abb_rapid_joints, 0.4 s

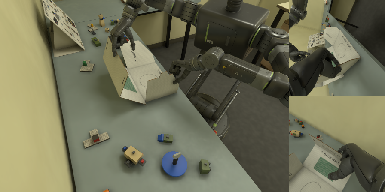R joints 125 65 -93 114 78 -73 73, 530 -259 219, 12 28 -95, 96 -27 5, 57, tips 15 -2 124, 15 96 126, 6 44 74, -10 40 66, -22 39 60. L joints 101 35 -87 120 87 -46 -38, 429 -37 106, 49 -21 -84, 40 92 0, 0, tips 16 -35 123, 18 -47 123, 6 -45 63, -10 -43 56, -22 -42 51. Torso joints 181. Base. Camera 998 300 714, -49 -45 -74, -68 74 0
T_ROB_R: MoveAbsJ [124.9,64.9,-93.1,113.6,77.7,-73.2,72.7], vmax, fine, tool0;
T_ROB_R: g_MoveTo 56.8;
T_ROB_R: Set_thumb [15.2,-2.1,124.2];
T_ROB_R: Set_index [14.8,95.6,125.9];
T_ROB_R: Set_middle [6.1,43.8,74.0];
T_ROB_R: Set_ring [-9.9,39.8,66.2];
T_ROB_R: Set_little [-21.5,38.7,59.8];
T_ROB_L: MoveAbsJ [101.2,35.2,-86.6,119.5,86.8,-45.8,-37.7], vmax, fine, tool0;
T_ROB_L: g_MoveTo 0.0;
T_ROB_L: Set_thumb [15.5,-34.6,123.1];
T_ROB_L: Set_index [17.5,-47.1,122.7];
T_ROB_L: Set_middle [6.4,-44.7,63.0];
T_ROB_L: Set_ring [-10.0,-43.0,55.6];
T_ROB_L: Set_little [-21.7,-42.3,50.7];
Set_torso [181.4];
Set_base [0.0,0.0,0.0];

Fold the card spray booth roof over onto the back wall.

T_ROB_R: MoveAbsJ [130.9,68.5,-91.0,123.0,86.6,-77.7,71.7], vmax, fine, tool0;
T_ROB_R: g_MoveTo 55.1;
T_ROB_R: Set_thumb [15.3,-2.2,124.2];
T_ROB_R: Set_index [16.9,91.5,126.0];
T_ROB_R: Set_middle [6.1,43.8,74.1];
T_ROB_R: Set_ring [-9.9,39.8,66.1];
T_ROB_R: Set_little [-21.3,38.6,59.9];
T_ROB_L: MoveAbsJ [101.5,35.1,-86.5,119.5,87.0,-46.0,-37.7], vmax, fine, tool0;
T_ROB_L: Set_thumb [17.1,-50.7,117.5];
T_ROB_L: Set_index [20.6,-33.4,115.7];
T_ROB_L: Set_middle [6.4,-44.7,62.9];
T_ROB_L: Set_ring [-10.1,-43.3,55.4];
T_ROB_L: Set_little [-20.9,-41.5,51.3];
Set_torso [179.6];
Set_base [-0.1,-0.1,0.0];
